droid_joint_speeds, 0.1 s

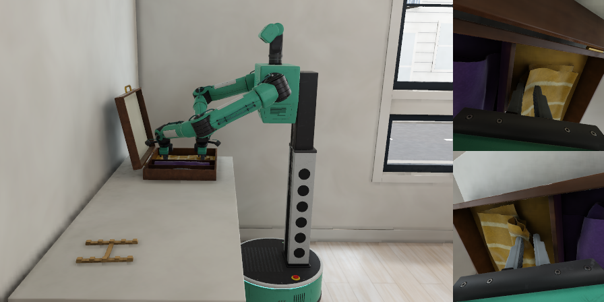R joints 75 9 -114 97 -107 95 -85, 446 -58 39, -1 -48 -88, 1 88 -48, 18. L joints 64 13 -87 65 88 -54 -136, 659 -53 39, 1 -48 -88, -1 -88 48, 18. Torso joints 770. Base. Camera 368 2210 686, -3 -97 -25, -100 2 2

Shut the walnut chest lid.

[0.09, 0.06, 0.13, 0.13, 0.07, -0.03, 0.00, 0.81, 0.14, 0.05, -0.04, 0.15, -0.06, -0.19, 0.18, 0.81, -0.001, 0.000, 0.000, 0.00]
